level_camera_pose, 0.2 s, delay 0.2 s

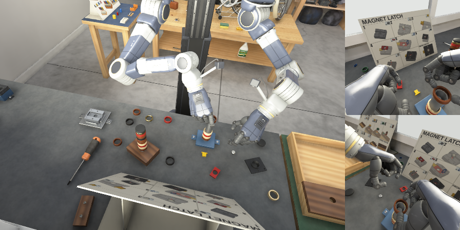R 175 561 464, 43 90 4, 5 2 -100, 18, tips 17 23 107, 18 68 109, 6 45 63, -10 43 56, -22 42 51. L 235 570 400, -48 86 20, 38 0 93, 26, tips 17 -18 106, 16 -75 108, 6 -43 74, -10 -40 66, -21 -39 60. Base. Camera 703, 4 76 65, 100 -5 0
R544640366543590504505502400018t500500500i500500500m500500500r500500500l500500500 L559642350452586520538500593026t500500500i500500500m500500500r500500500l500500500 B500500500

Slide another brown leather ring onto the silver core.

R544646366543590504505502400003t500503498i501494498 L559642350452586520538500593025r500500499
